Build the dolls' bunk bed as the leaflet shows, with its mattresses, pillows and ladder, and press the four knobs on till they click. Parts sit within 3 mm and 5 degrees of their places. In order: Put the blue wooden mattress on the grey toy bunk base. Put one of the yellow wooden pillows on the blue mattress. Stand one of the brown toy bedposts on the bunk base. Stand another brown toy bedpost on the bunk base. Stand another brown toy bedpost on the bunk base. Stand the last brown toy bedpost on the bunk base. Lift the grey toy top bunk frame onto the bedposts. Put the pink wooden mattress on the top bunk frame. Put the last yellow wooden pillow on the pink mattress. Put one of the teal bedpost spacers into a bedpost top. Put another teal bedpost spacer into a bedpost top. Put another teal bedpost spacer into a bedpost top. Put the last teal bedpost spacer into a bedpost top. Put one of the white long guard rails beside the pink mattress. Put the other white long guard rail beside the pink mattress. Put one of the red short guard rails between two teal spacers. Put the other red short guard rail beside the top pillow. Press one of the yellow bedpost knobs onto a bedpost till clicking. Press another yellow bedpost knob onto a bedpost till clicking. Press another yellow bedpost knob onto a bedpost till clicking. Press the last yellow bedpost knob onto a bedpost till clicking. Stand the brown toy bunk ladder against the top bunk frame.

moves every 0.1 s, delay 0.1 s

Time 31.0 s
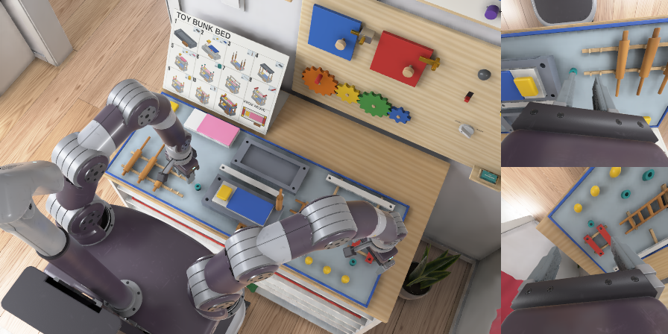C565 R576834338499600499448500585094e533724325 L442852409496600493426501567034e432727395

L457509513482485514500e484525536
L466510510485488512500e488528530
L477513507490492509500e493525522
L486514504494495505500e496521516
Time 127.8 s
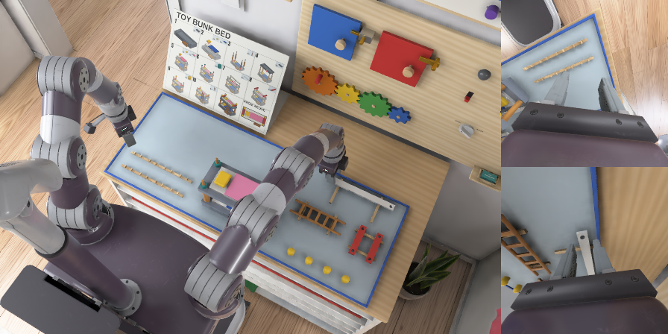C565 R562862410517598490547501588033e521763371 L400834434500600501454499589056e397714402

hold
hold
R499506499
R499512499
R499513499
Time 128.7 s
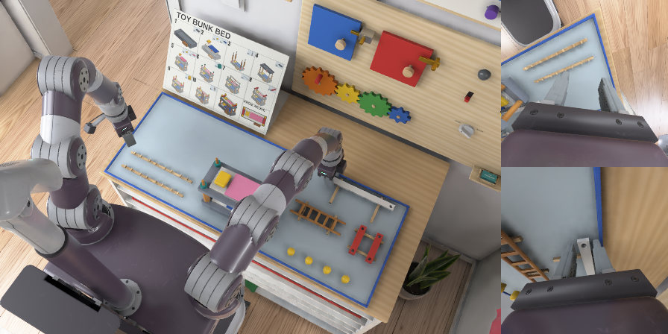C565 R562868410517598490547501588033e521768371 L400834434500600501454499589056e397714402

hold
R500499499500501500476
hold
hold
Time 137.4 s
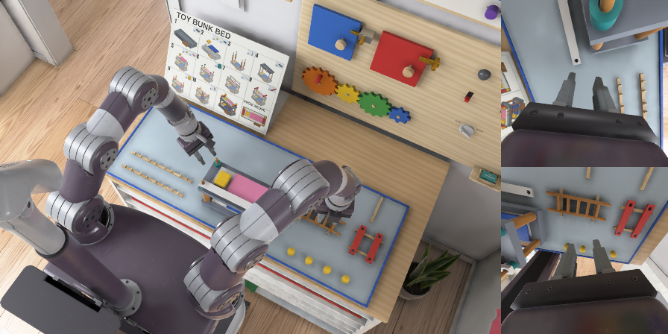C565 R552835363494600496598506482032e522722341 L462854425529595487426513434034e430735409

R556527484501514496500 L522516495490480500500
R553530484501513496500 L515515497493486500500
R549532485501512497500 L510514498496491499500
R539532488501509497500 L504509499498496499500
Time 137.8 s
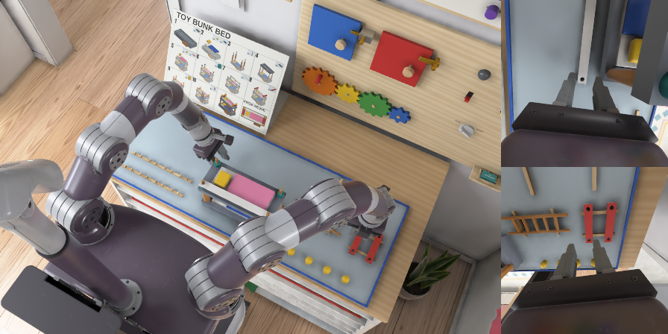C565 R576846356496600499592503462032e537737337 L472861423532593482449501414034e436744410

R528531491500506497500 L500502500
R516526495
R507520497500502498500
R502510499
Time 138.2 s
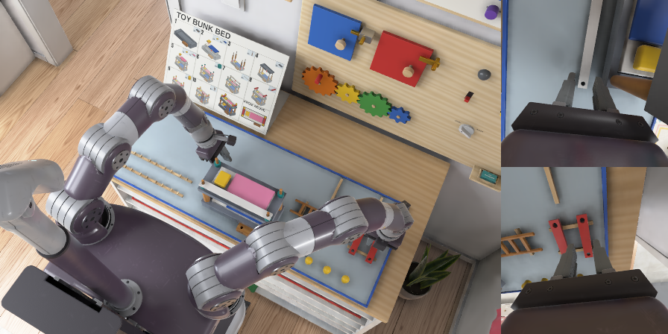C565 R589859352498600499588501453032e545752335 L474863423533592482452500412034e437746410

hold
hold
hold
hold
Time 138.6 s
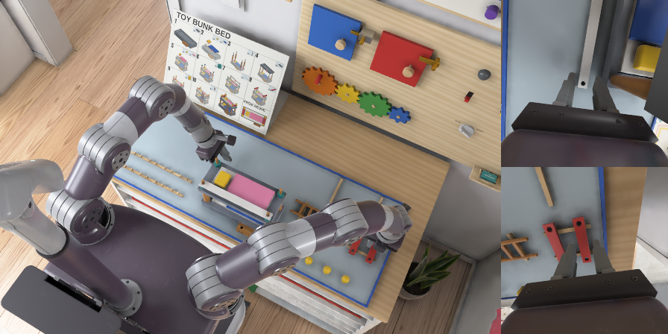C565 R590862352499600499588500452032e545754335 L474863423534592482452500412034e437746410

hold
hold
R498498500
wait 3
L499506499
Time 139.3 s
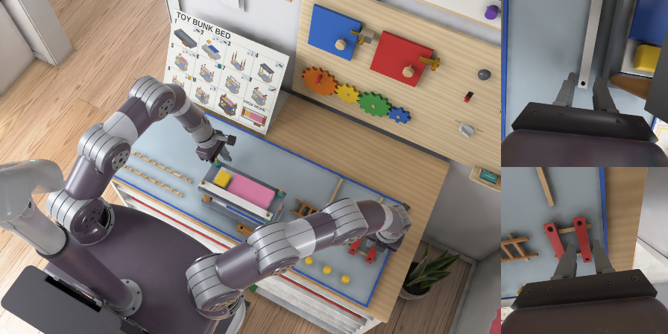C565 R589862352499600499588500452032e545754335 L474863423534592482452500413034e437746410

L499512499
L499513500
L499510500
L498507500
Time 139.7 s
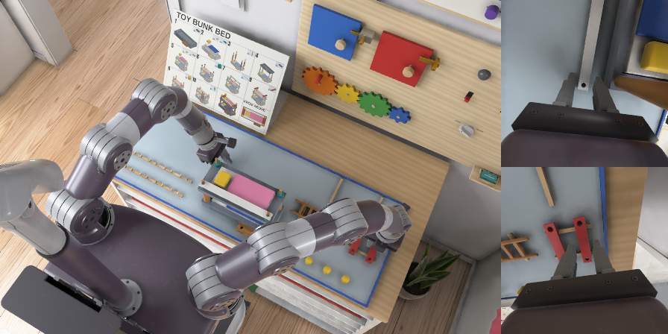C565 R589862352499600499588500452032e545754335 L474868423533592482451500413034e438750411

L499503499
L499500500
hold
L499499500500500500475
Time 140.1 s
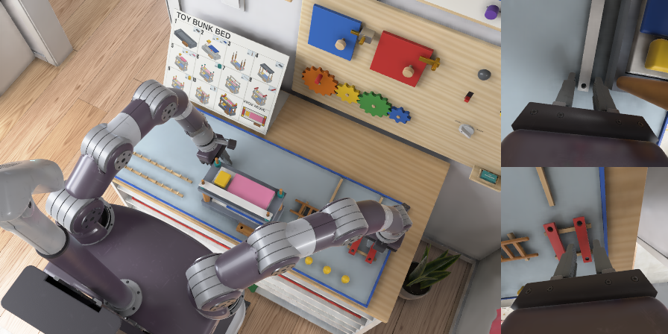C565 R589862352499600499588500452032e545754335 L474869423534592482452500413034e438752412

hold
L499500499
hold
hold
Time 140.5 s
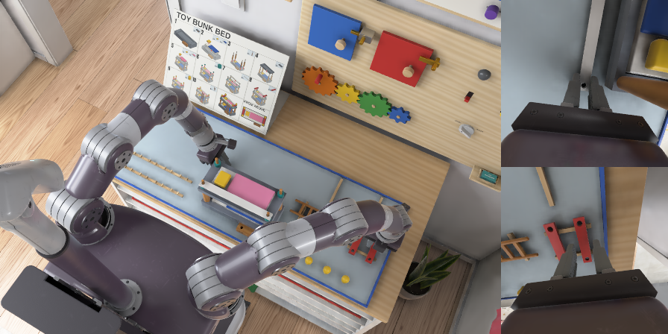C565 R589862352499600499588500452032e545754335 L474869423534592482452500413019e438752412

hold
L499485499
L499469499
L499451499
L499440497500500500500
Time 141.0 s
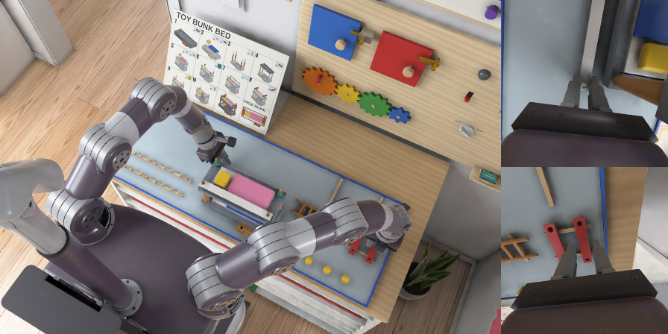C565 R589862352499600499588500452032e545754335 L474863423534592482452501412020e437746410

L499433496
L499432494
L498434491
L497438487
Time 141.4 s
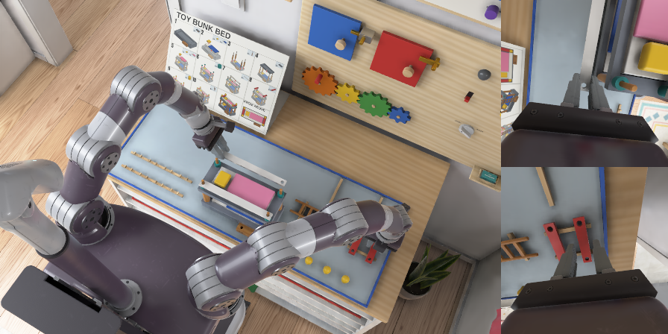C565 R589862352499600499588500452032e545754335 L474837422534592483452502412020e432725402

L496452478
L495469471
L495488474499500500500
L496501482
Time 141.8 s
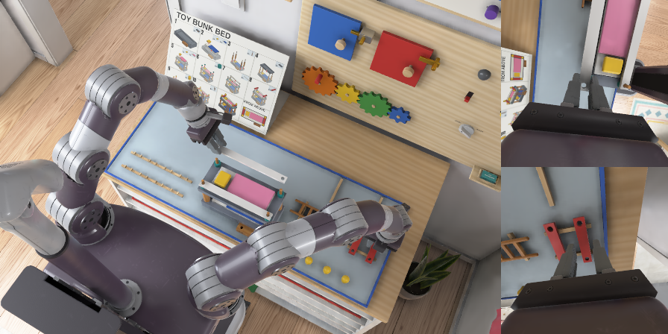C565 R589862352499600499588500452032e545754335 L473817414534593483452502412020e425710390

L497504491
hold
hold
hold
